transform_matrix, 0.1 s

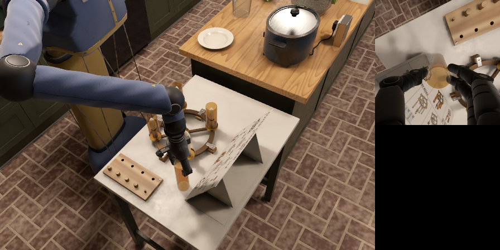R 762 -416 161, 0 0 -100, -83 56 0, 44, tips 0 -33 176, 15 33 178, -15 33 178. Base. Camera 1180 -1000 1255, -34 54 -77, 88 46 -7
matrix: -0.562 -0.827 0.004 0.762 -0.827 0.562 0.000 -0.416 -0.002 -0.003 -1.000 0.161; gripper: 0.044; thumb: 0.000 -0.033 0.176; index: 0.015 0.033 0.178; middle: -0.015 0.033 0.178
base: 0.000 0.000 0.000

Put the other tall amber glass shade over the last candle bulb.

matrix: -0.562 -0.827 0.004 0.761 -0.827 0.562 0.000 -0.416 -0.002 -0.004 -1.000 0.168; gripper: 0.028; thumb: 0.000 -0.024 0.174; index: 0.015 0.024 0.176; middle: -0.015 0.025 0.176
